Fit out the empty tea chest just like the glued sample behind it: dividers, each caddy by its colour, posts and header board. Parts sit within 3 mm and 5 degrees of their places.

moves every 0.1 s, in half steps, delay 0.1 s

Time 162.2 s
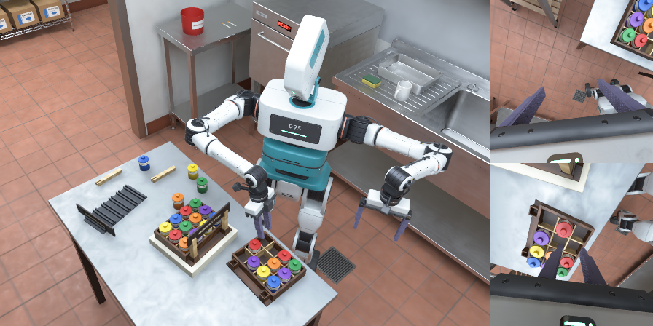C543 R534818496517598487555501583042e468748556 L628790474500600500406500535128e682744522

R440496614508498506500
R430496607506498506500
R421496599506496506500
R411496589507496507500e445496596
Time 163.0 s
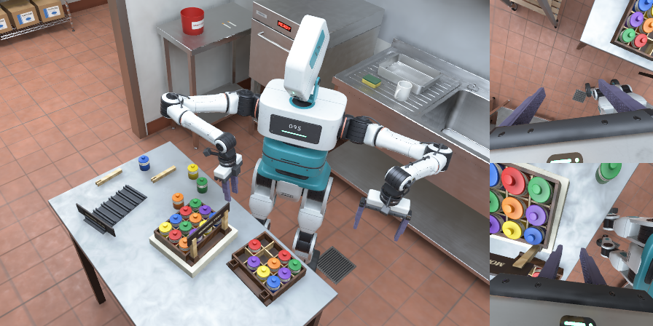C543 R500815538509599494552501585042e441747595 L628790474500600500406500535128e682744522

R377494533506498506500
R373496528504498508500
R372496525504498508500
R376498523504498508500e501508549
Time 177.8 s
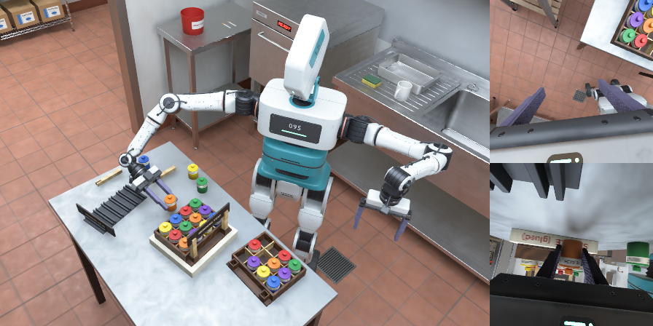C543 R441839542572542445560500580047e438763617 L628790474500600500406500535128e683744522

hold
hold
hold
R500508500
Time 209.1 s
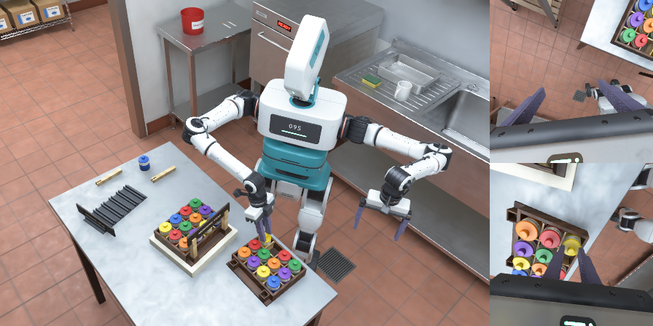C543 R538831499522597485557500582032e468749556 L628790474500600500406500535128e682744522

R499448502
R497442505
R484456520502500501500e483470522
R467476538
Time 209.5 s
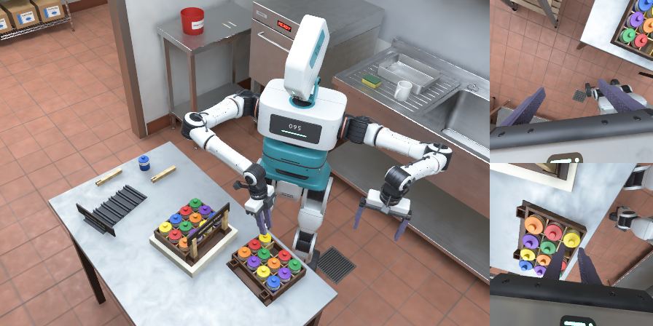C543 R537821499522596485557500582037e467744558 L628790474500600500406500535128e682744522

R448492559502498504500
R434500576504498505500
R425502589504498505500
R421502596504498505500
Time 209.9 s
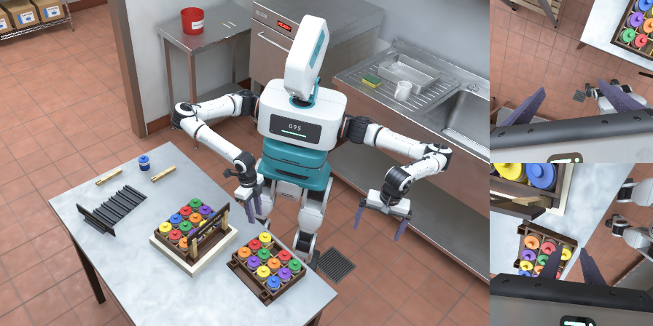C543 R525819513519597486556501583042e457741568 L628790474500600500406500535128e682744522

R417502598504498505500e439502604
R416502600504498505500e446510613
R414504599507498504500e454518618
R413504596507498504500
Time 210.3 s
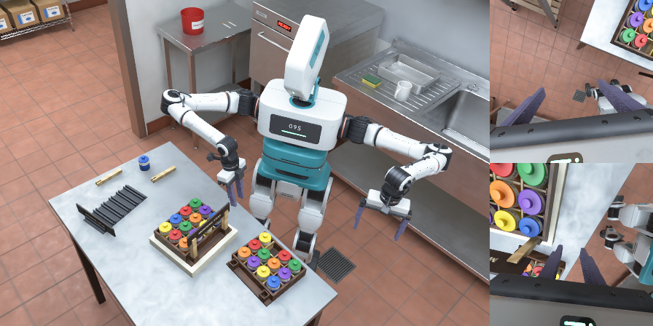C543 R507819535516598488555501583042e444743591 L628790474500600500406500535128e682744522

R411502592506496506500
R407502592506496506500
R403502589506498506500
R401502585506498506500
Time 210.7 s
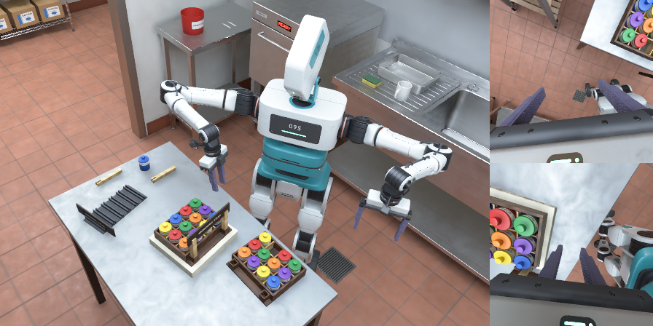C543 R488819555513599491553501585042e438751620 L628790474500600500406500535128e682744522

R399504581506498506500
R394502578506498506500
R391502576506498506500e540550587
R390502573506498506500e540546570
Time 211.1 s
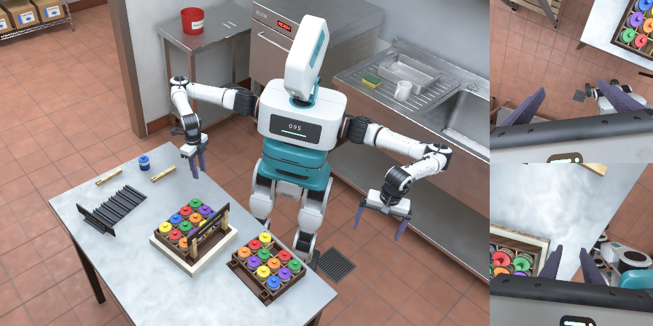C543 R466820572510599493552500585042e444762647 L628790474500600500406500535128e682744522

R388504569504498508500e536534553
R386502565504498508500e529522539
R384502564506498506500e522504532
R381502562506498506500e513490521
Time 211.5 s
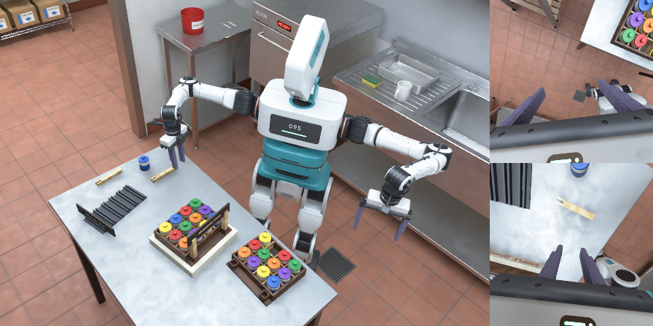C543 R442820587507600495551501586042e452771660 L628790474500600500406500535128e682744522

R382502560504498508500e508492513
R382502560504498508500e501480506
R386500558504498508500e497480501
R395502552504498508500
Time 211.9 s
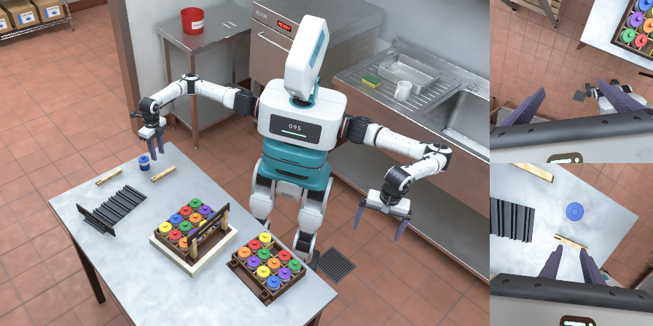C543 R418821600504600498550500587042e454768664 L628790474500600500406500535128e682744522

R414516541
R438530531
R464534517502500504500
R486532507
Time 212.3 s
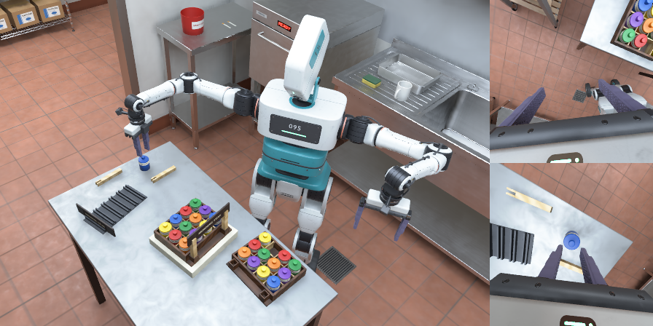C543 R402825608502600499549500587042e453766662 L628790474500600500406500535128e682744522

R494518501
R497506501
hold
R500500500
R500502500
R500512500
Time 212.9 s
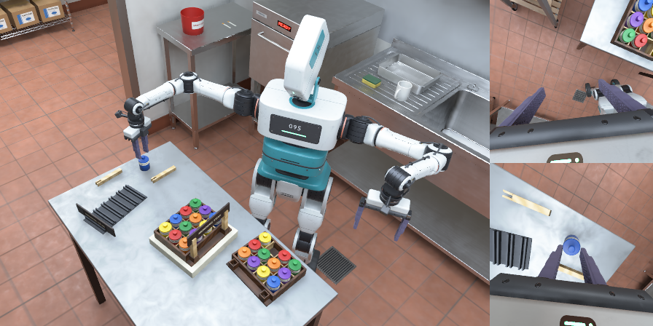C543 R401828608500600500549500587042e453766662 L628790474500600500406500535128e682744522

R502524501502498501500
R502528501e502506501
R502524501500500500460e502508501
R500514500500500500460
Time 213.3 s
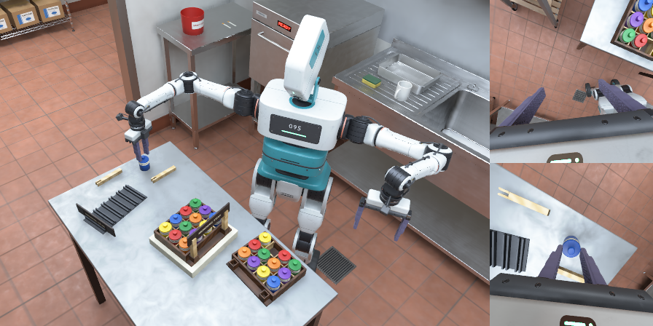C543 R401832608500600501548500588042e453766663 L628790474500600500406500535128e682744522

R500506500500500500460
R500500500499500502462
R500500500
hold
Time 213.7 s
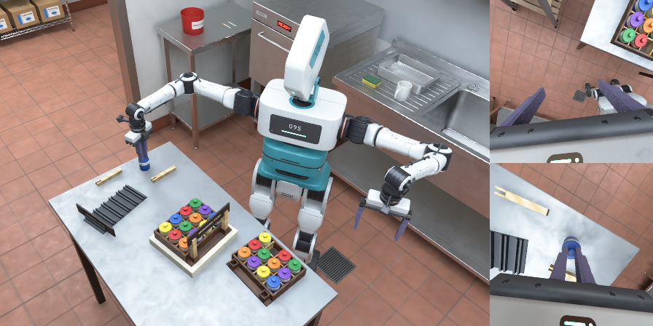C543 R401834608499600500548500587017e453766663 L628790474500600500406500535128e682744522

hold
hold
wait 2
R500484500
R501466498
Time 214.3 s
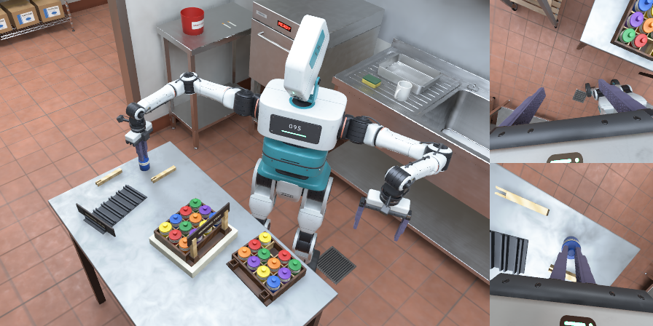C543 R401834608499600500548500587017e453766663 L628790474500600500406500535128e682744522

R513454492
R531450482
R557460469e502506501
R581476456501502498500e502506501
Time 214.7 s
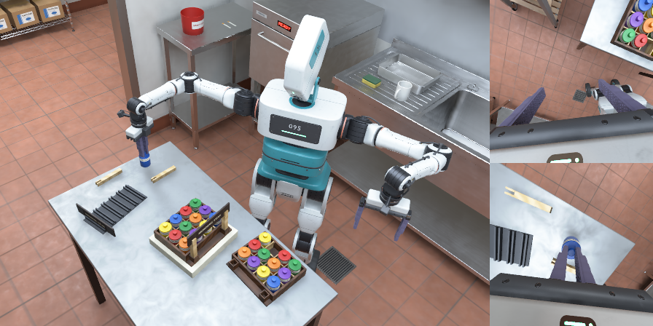C543 R404825606499600500548501587017e453766663 L628790474500600500406500535128e682744522

R598486448e502506501
R607490442499502497500
R611490440
R612490438499502497500
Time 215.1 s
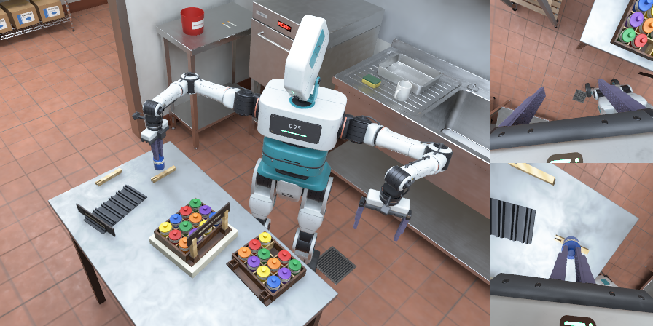C543 R424821595498600501550500587017e453767663 L628790474500600500406500535128e682744522

R612488438e474490463
R610488437499502497500e468490452
R610490434
R608490433499502497500
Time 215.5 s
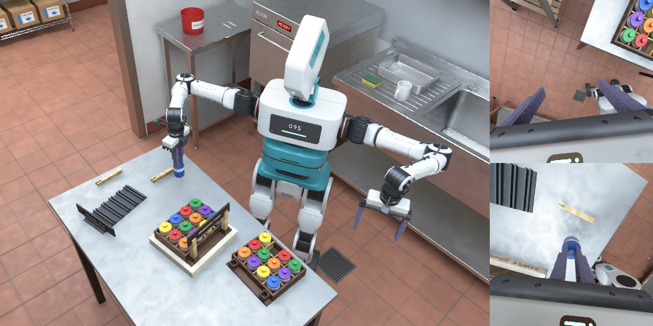C543 R448819582499600501551500586017e448764656 L628790474500600500406500535128e682744522

R607490430
R605488426499502497500
R603488422
R601488421498502499500e488452361
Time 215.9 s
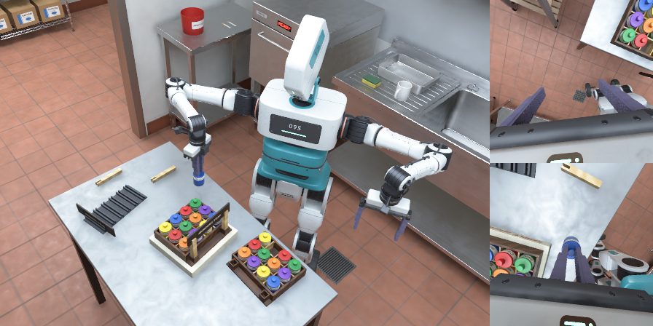C543 R471816567499600501552500585017e439757634 L628790474500600500406500535128e682744522

R599488417
R597488413497502498500
R595490412498502496500
R592488410499502497500
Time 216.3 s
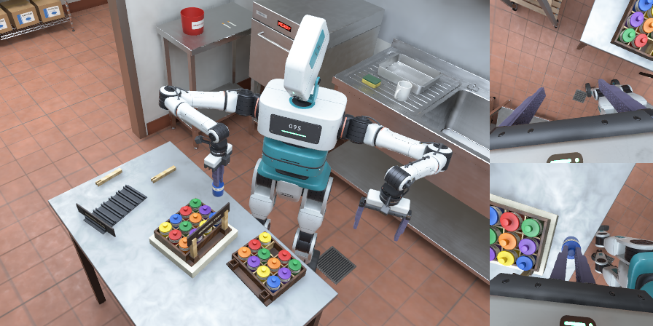C543 R492814550498600501553500585017e440747603 L628790474500600500406500535128e682744522

R590488406498502499500e558472375
R588490405498502499500e567476386
R588488402497502498500e574482398
R584488400497502498500e580490407
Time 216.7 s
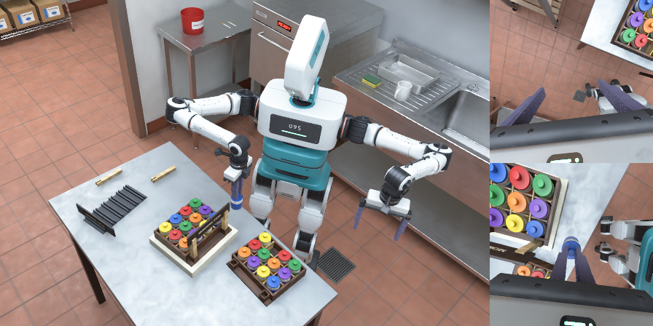C543 R511812531499600501554500584017e452741575 L628790474500600500406500535128e682744522

R583488399498502499500e587492414
R583490402498502499500
R583488402
R579490404496502499500
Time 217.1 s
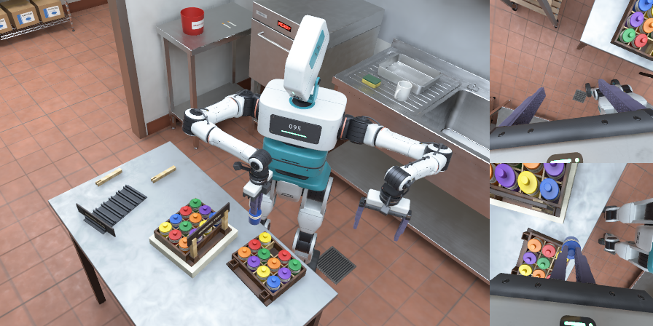C543 R529809510499600502555499583017e471740556 L628790474500600500406500535128e682744522

R569502416
R555518433
R536540454498502499500
R518558473
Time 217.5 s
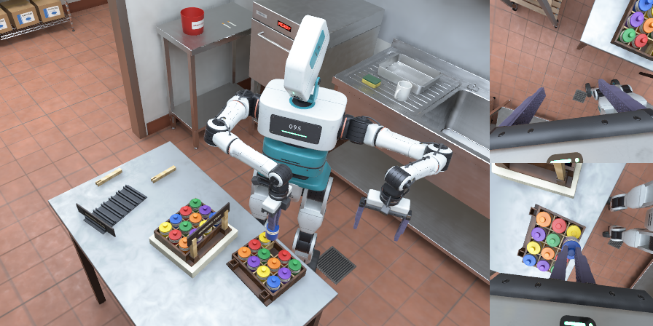C543 R543809493499600501556500583017e490742545 L628790474500600500406500535128e682744522

R506556487
R503538495
R501518498
R500506500
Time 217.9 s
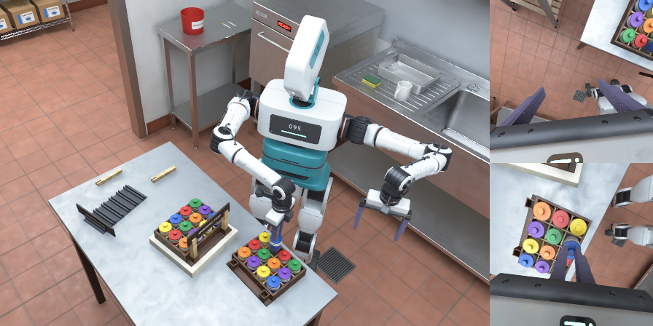C543 R546820489500600500557500582017e494748543 L628790474500600500406500535128e682744522

hold
hold
R500504500
R498510499
R498514499
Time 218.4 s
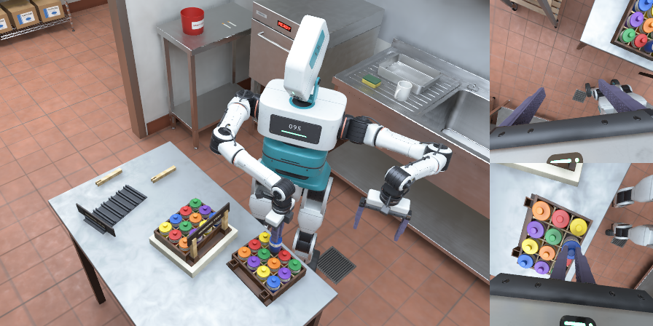C543 R546821489500600500557500582017e494748543 L628790474500600500406500535128e682744522

R498514499
R500516500
R500518500
R500516500
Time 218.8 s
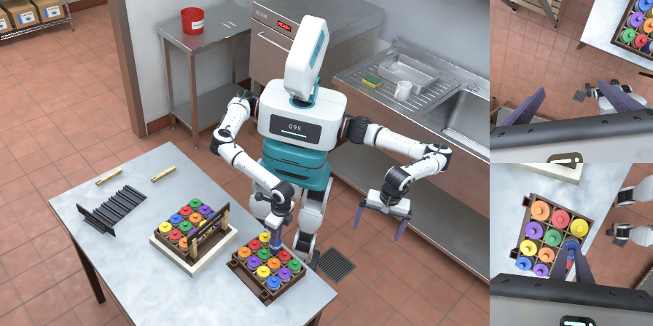C543 R546824489500600500557500582017e494750543 L628790474500600500406500535128e682744522

R500514500
R500508500
hold
hold
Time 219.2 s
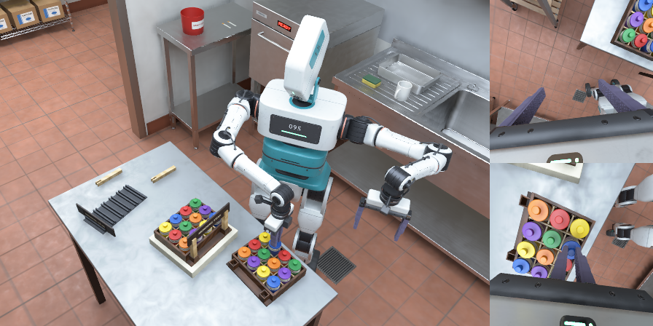C543 R545828489500600500557500582017e494752542 L628790474500600500406500535128e682744522

R500512500
R500524500
R500526500
R500520500498500499515
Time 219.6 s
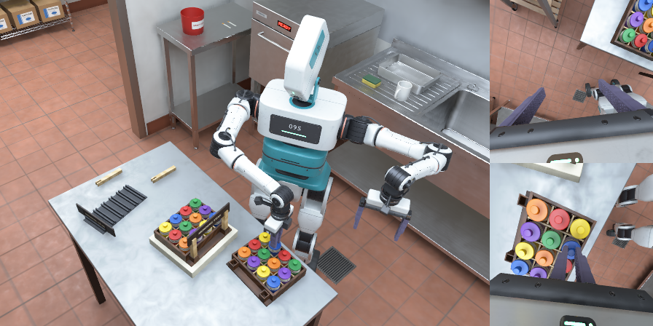C543 R545830489500600500557500582017e494753542 L628790474500600500406500535128e682744522

hold
hold
hold
hold
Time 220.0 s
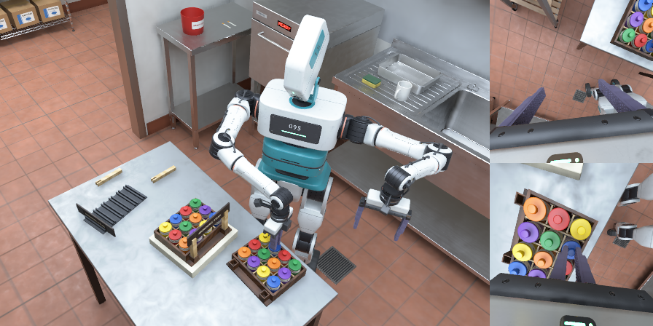C543 R546832489500600499557500582017e493754542 L628790474500600500406500535128e682744522

hold
hold
hold
R500484500
R500466500500500500512
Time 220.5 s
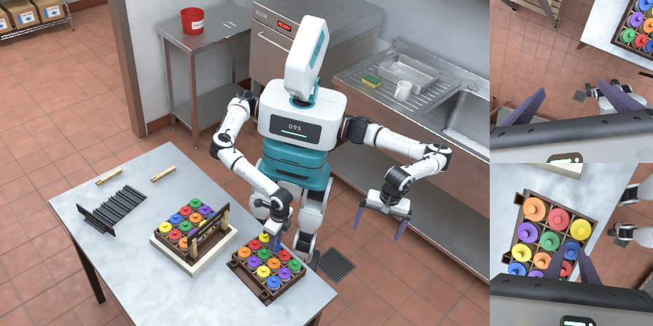C543 R545833489500600500557500582032e493754542 L628790474500600500406500535128e682744522

R499448502
R497442505502502501500
R485458519503506502500
R469478535504512505500
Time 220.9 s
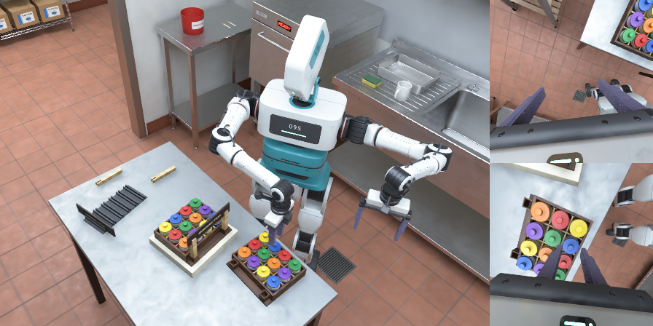C543 R545822490500600500558500582044e493749543 L628790474500600500406500535128e682744522

R454494554507522507500
R440502571509528508500
R427504586510532509500e433480535
R420504598514536512500
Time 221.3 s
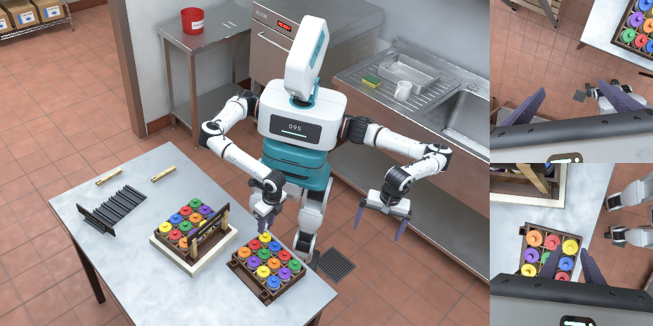C543 R534821503495600505571500571044e483746547 L628790474500600500406500535128e682744522

R418504604517540511500
R416506603517540511500
R417506601518540510500
R416504600519538508500
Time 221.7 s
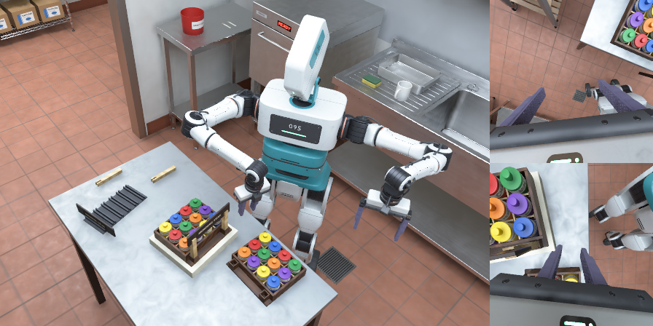C543 R516822525490598518588500547044e467743558 L628790474500600500406500535128e682744522

R412504598517538507500
R409504595518540505500e433504585
R407504592519540503500e438506591
R406504586519540503500e446512594
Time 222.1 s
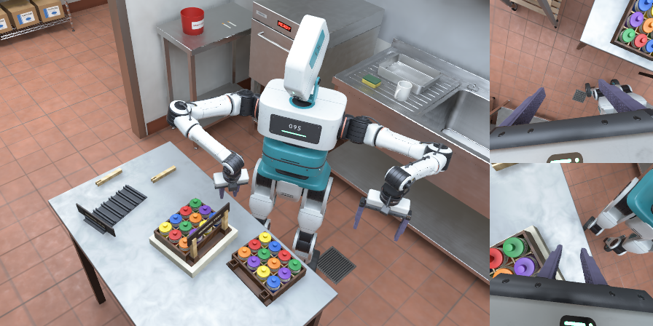C543 R497822546494595532598499519044e452744575 L628790474500600500406500535128e682744522

R404504582521540502500e454516597
R400502580521540502500
R396502575520540499500
R395504569518538498500
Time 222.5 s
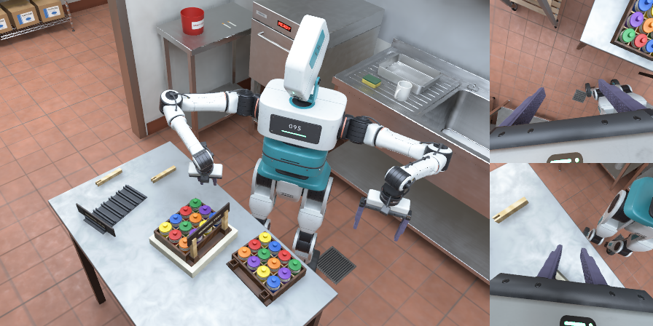C543 R476823563505589545599499489044e441747597 L628790474500600500406500535128e682744522

R395504566518538498500
R393504563519538496500
R390504559518538495500
R391504557518538495500
